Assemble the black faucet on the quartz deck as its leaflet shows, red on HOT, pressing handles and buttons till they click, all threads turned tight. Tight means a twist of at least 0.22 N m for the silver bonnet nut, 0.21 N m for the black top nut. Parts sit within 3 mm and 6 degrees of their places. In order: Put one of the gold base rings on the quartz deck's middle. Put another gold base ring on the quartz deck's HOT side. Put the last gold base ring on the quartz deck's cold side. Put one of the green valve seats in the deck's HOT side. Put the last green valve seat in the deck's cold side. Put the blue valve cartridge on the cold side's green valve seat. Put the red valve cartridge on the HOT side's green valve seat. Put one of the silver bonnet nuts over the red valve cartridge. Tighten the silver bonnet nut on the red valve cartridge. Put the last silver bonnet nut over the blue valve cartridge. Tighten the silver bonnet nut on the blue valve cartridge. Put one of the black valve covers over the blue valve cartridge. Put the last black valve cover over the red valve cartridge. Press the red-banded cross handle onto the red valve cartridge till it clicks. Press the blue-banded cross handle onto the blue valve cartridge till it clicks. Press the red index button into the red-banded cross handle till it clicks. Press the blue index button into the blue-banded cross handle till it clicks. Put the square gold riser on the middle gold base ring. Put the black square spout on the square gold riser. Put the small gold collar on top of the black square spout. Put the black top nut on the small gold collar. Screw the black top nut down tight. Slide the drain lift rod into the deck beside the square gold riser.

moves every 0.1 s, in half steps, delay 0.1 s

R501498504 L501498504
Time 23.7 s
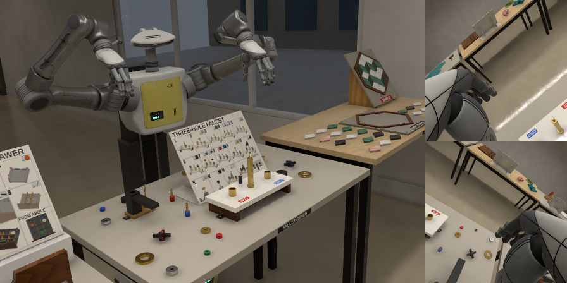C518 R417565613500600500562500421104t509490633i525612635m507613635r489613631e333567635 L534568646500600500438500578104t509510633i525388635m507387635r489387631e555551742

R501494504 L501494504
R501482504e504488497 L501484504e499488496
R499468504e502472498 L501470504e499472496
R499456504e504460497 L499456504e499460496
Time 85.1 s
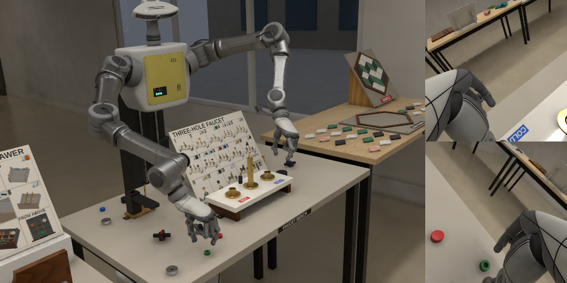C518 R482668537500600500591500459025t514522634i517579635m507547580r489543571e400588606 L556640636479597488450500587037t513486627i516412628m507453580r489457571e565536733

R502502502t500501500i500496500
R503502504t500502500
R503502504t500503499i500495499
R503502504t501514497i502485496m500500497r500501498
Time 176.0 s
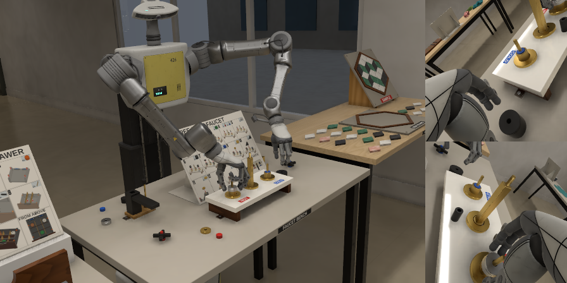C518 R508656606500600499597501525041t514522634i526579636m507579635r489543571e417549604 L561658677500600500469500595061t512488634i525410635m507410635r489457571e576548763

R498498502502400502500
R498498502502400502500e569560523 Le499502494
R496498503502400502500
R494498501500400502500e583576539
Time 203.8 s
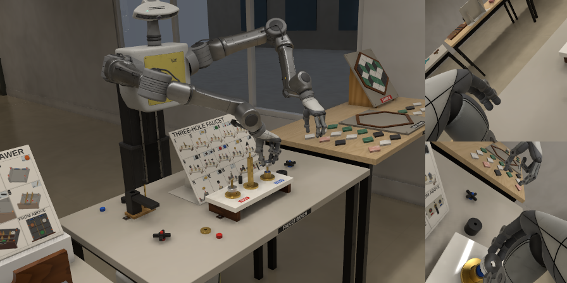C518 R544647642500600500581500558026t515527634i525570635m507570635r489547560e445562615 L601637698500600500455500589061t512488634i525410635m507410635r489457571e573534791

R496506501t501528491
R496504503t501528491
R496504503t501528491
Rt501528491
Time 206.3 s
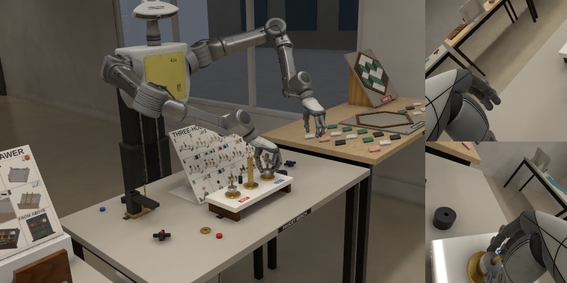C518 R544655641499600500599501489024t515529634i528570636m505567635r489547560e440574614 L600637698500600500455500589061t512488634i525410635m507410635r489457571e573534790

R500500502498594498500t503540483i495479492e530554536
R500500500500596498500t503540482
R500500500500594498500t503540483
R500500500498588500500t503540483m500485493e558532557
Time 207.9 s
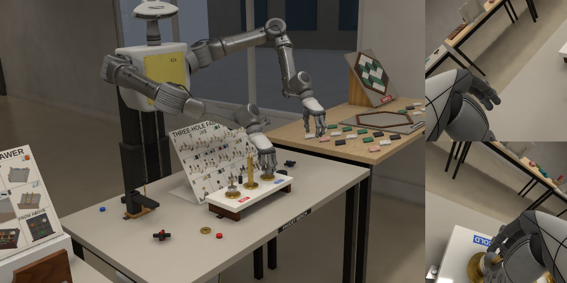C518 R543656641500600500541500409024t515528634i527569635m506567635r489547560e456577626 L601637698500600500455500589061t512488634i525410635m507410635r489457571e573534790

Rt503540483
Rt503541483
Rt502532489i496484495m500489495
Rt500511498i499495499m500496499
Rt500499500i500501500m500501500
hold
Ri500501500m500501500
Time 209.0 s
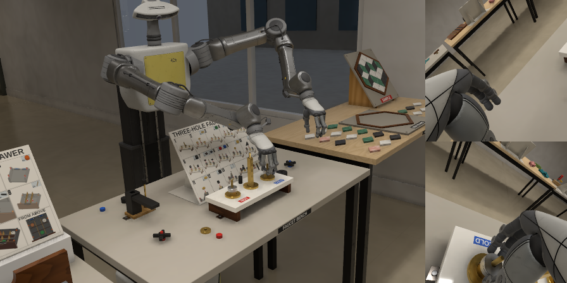C518 R544656641500600500541500409032t514523634i527573635m506571635r489547560e456577627 L601637698500600500455500589061t512488634i525410635m507410635r489457571e573534790

Rt500497500m501507500r500497507
R496498501500494500500t500500501r500498507
R498498500500456500500t500502500i499501500r500499505
R498498500500414500500e452474455
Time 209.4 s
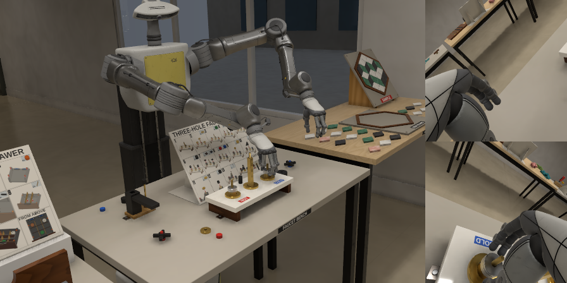C518 R544656641500600500546500411043t514520634i526579635m507579635r489543569e456577626 L601637698500600500455500589061t512488634i525410635m507410635r489457571e573534790

R496496501502396500500r500500502
R496496501502394500500e455462461
R498496502502394500500
R499496504502394500500e499432492
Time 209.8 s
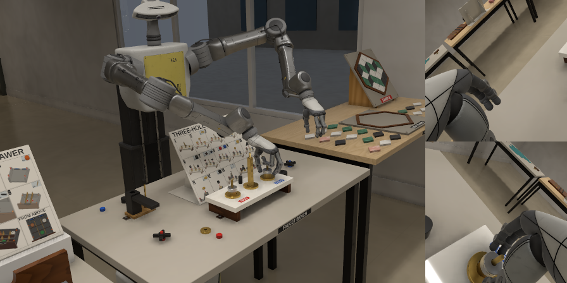C518 R544656641499600499595501468041t514522634i526579635m507579635r489543571e446570617 L600637698500600500455500589061t512488634i525410635m507410635r489457571e573534790

R499496504504408497500
R496496503504424499500
R498496502504432497500
R503488495501428496500e608420606
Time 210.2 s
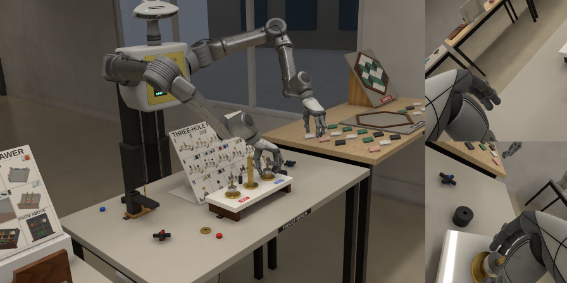C518 R544657643499600500595501533041t514522634i526579635m507579635r489543571e451553620 L601637698500600500455500589061t512488634i525410635m507410635r489457571e573534791

R504484497500416498500e575490577
R492492503500406502500e541554538
R488500500501400504500t500502500e528600524 Le502502489
R488502498501418504500e520606523
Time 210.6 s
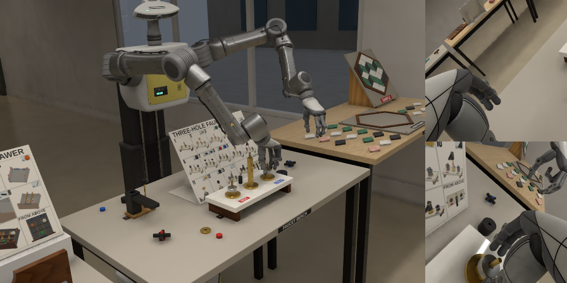C518 R545655643502600500555499583042t514521634i526579635m507579635r489543571e466547633 L601637698500600500455500589061t512488634i525410635m507410635r489457571e573534790

R490502500499458504500e513568518
hold
hold
hold
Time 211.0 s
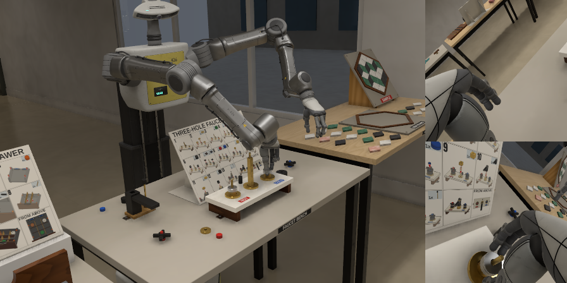C518 R544655642500600499530501595041t514522634i526579635m507579635r489543571e468559636 L601637698500600500455500589061t512488634i525410635m507410635r489457571e573534791

hold
hold
hold
hold
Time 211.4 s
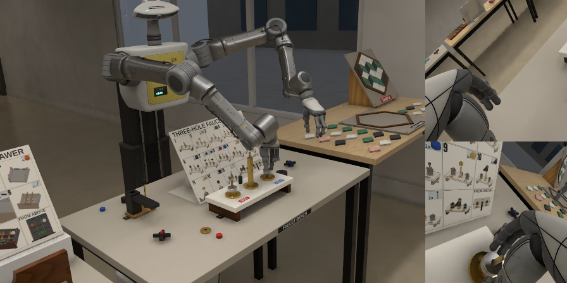C518 R544656642500600500530500595041t514522634i526579635m507579635r489543571e468560636 L601637698500600500455500589061t512488634i525410635m507410635r489457571e573534790

R494498501i500499500m500499500
R492498501t501504500i500495500m500495500
hold
Ri500495500m500495500e500520498
Rt501503500i500495500m500495500
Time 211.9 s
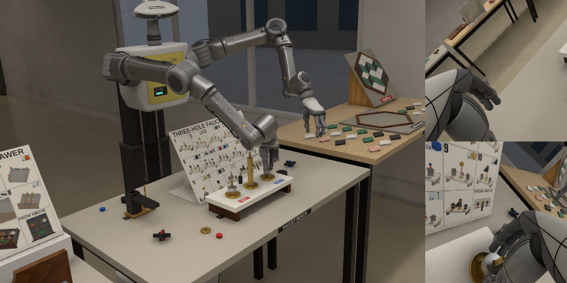C518 R544656642500600500530500595035t514525634i526575635m507575635r489543571e468559636 L601637698500600500455500589061t512488634i525410635m507410635r489457571e573534791

Rt500499500i500495500m500495500
Ri500495500m500495500
Rt500507499i500497499m500497499
Rt502523494i498490497m499490496r500500497
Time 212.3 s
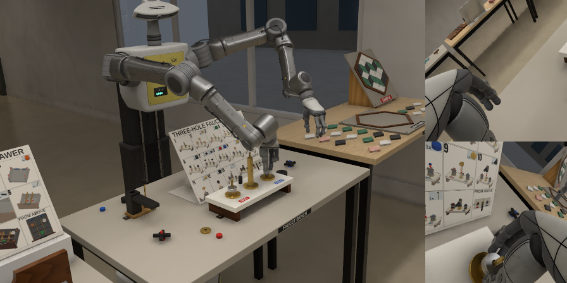C518 R544656642500600500530500595030t514524634i526571636m507571636r489543571e468560635 L601637698500600500455500589061t512488634i525410635m507410635r489457571e573534791

Rt504537487i497483494m499484492
Rt504540484i497480493m499481491r500500497
R496496501500508500500t504540484i497479492m499480491r500500497
R498498500500542500500t504539484r500500497
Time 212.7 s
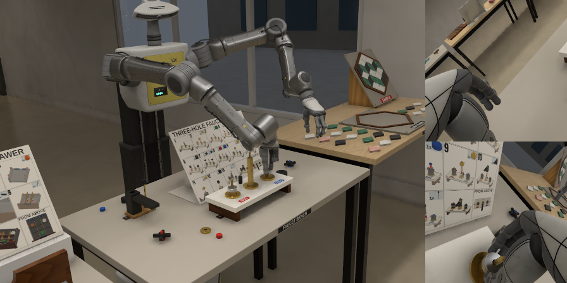C518 R544656642500600500530500595026t515528633i525570635m506570635r489543568e468560635 L601637698500600500455500589061t512488634i525410635m507410635r489457571e573534790

R498498500500580500500t504539484i497479492r500500497
R498496498500596498500t504539483r500500497
R498498498500598498500t504539483r500501497
R498498498500600498500t504539483r500501497
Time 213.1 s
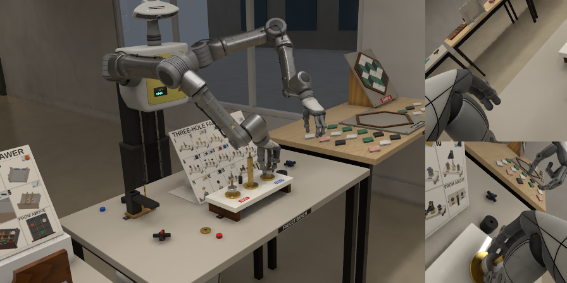C518 R544656642499600500572501569025t515528634i526570635m505569635r489543565e460551627 L601637698500600500455500589061t512488634i525410635m507410635r489457571e573534790

R498496500500600498500t503539484
R498498498500600498500t503539484r500501498
R498498498500600498500t503539483
R498498498498600498500t503539483r500501499
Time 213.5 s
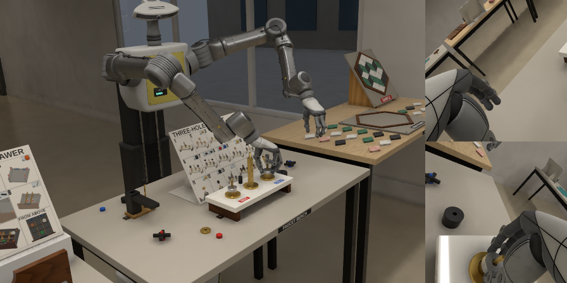C518 R544656642499600501600501501025t515529634i526570635m505569635r489545562e452551620 L601637698500600500455500589061t512488634i525410635m507410635r489457571e573534790

R498498498498600498500t503539483r500502499e537522526
R497498496498600500500t503539483i496479492
R497498496498600500500t503539484
R497496496496600501500t503539484e560526559
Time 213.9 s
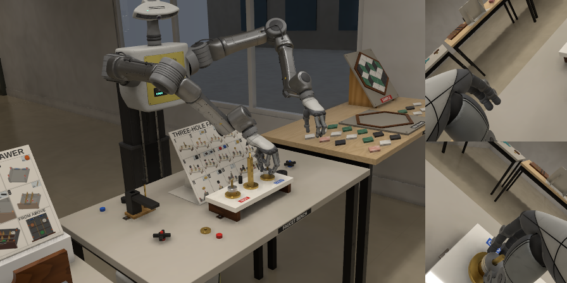C518 R544656642500600501573501432024t515529634i526570635m505569635r489547560e457556624 L601637698500600500455500589061t512488634i525410635m507410635r489457571e573534790

R497496496496600501500t503539484
R495496497498598500500t503539483m501482492e555532566
R495496497498600500500t502540483
R495498497498600502500t502540483
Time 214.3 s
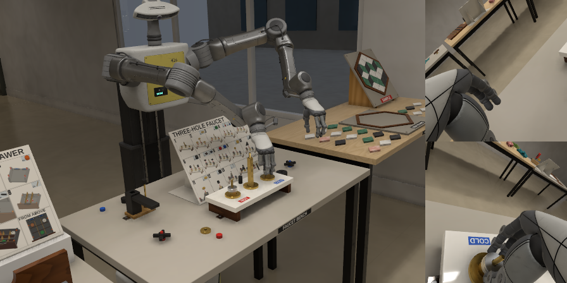C518 R544656642501600501507501400025t515528634i526569635m505569635r489547560e468562636 L601637698500600500455500589061t512488634i525410635m507410635r489457571e573534790

R495496497498600502500t502540483m499483492e546550582
R493496497498600500500t502540483
R494496499498592500500t502541483
R494496499498558500500t502541483
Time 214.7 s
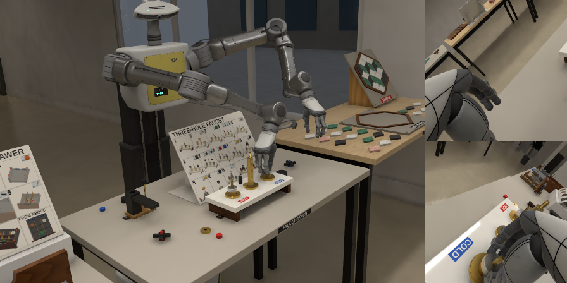C518 R543656642500600501437501423025t515528634i526569635m506568635r489547560e477572651 L601637698500600500455500589061t512488634i525410635m507410635r489457571e573534790

R493496497498522500500t502540483
R493496497t502540483
Rt502540483
Rt501531489i497485495m500487494
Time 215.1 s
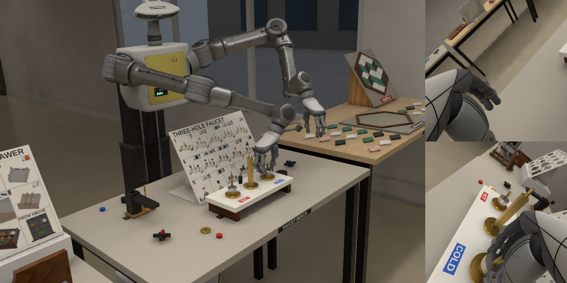C518 R543656642500600500419500442025t515528634i526569635m505568635r489547560e480576659 L601637698500600500455500589061t512488634i525410635m507410635r489457571e573534790

Rt500511497i499495498m500495498
Rt500499500i500501500m500501500
hold
Ri500501500m500501500
Rt500501500i500501500m500501500
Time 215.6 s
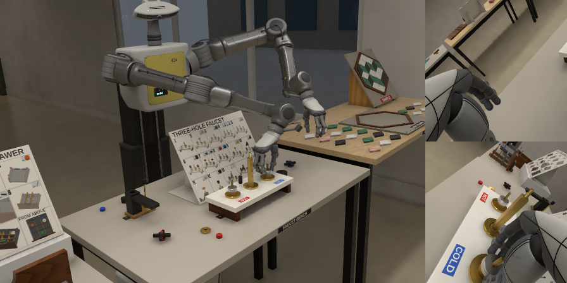C518 R543656641500600500419500442030t514524634i526570635m505570635r489547560e480576659 L601637698500600500455500589061t512488634i525410635m507410635r489457571e573534790

Rt500500499i500503500m500503500
Rt500497499i500507500m500507500r500498503
R494498501i500508500m501508500r500497507
Rt500498500r500497507
R496498501500492500500t500500501m501503500r500498507
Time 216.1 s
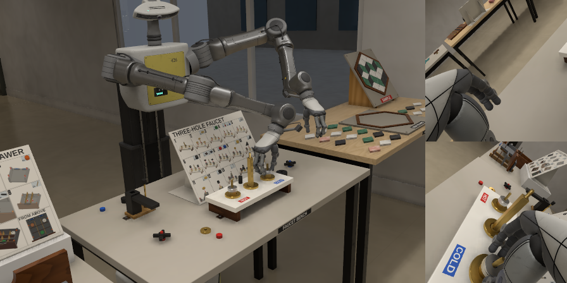C518 R543656641500600500419500442038t514522633i526576635m505576635r489545563e480576659 L601637698500600500455500589061t512488634i525410635m507410635r489457571e573534790

R496498501500456500500t500501501e491480467
R496496499500418500500r500500503
R496496499500400500500
R496498501502394500500r500500501e460454428
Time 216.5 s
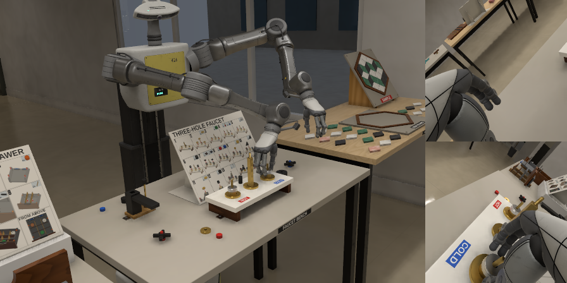C518 R543656641500600499442499419041t514522634i526579635m506579635r489543570e477571650 L601637698500600500455500589061t512488634i525410635m507410635r489457571e573534790

R496500501502392500500r500500501
R498498500502392500500e453462433
R500498502502392500500e452464439
R500498502502392498500
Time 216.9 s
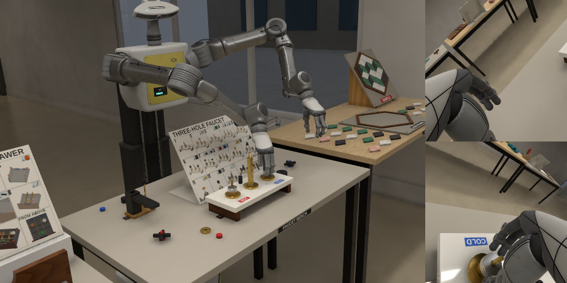C518 R543656641499600499519499402041t514522634i526579635m506579635r489543571e467561635 L601637698500600500455500589061t512488634i525410635m507410635r489457571e573534790

R498496500504392497500e440476441
R496498501504394499500
R498498500502392500500e450486457
R498498500502392498500
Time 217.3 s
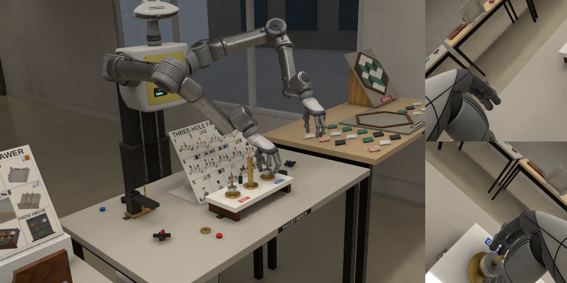C518 R544656642499600499584500446041t514522634i526579635m506579635r489543571e456555623 L601637698500600500455500589061t512488634i525410635m507410635r489457571e573534790

R498498500504392497500
R498498500504392499500
R500496500504392499500e545478539
R500494500504392499500
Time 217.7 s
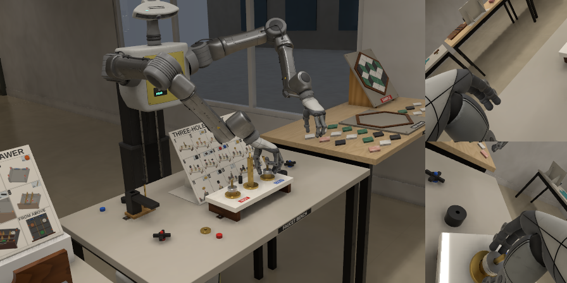C518 R543656642499600499597501525041t514522634i526579635m506579635r489543571e453550621 L601637698500600500455500589061t512488634i525410635m507410635r489457571e573534791

R498494500502392500500e550552543 Le501502494
R500494500502398500500e539594538
R493498497500434502500
R493498497500476502500
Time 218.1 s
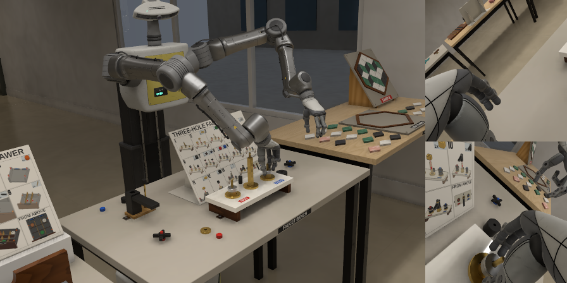C518 R544656643501600500550500587041t514522634i526579635m506579635r489543571e462557629 L601637698500600500455500589061t512488634i525410635m507410635r489457571e573534791

hold
hold
R498498502500500500500
hold
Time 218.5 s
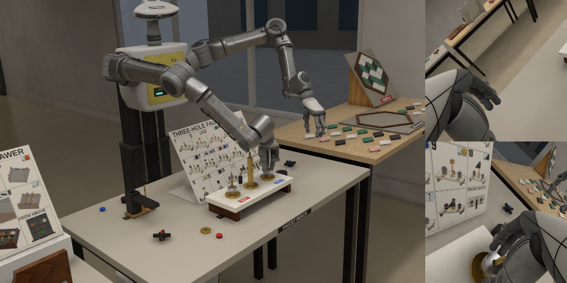C518 R543656642500600500540500592041t514522634i526579635m506579635r489543571e464560631 L601637698500600500455500589061t512488634i525410635m507410635r489457571e573534791

Rt501504500i500498500m500497500e500518502
Rt501505500i500496500m500495500
R498498500t501505500
Rt501505500i500496500m500495500
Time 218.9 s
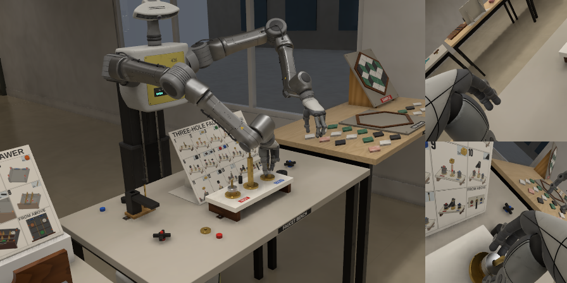C518 R544656642500600500540500592036t514525634i526577635m506576635r489543571e463562630 L601637698500600500455500589061t512488634i525410635m507410635r489457571e573534791

Rt500499500i500496500m500495500
Rm500495500
Ri500496501m500495500
Ri500496501m501500500
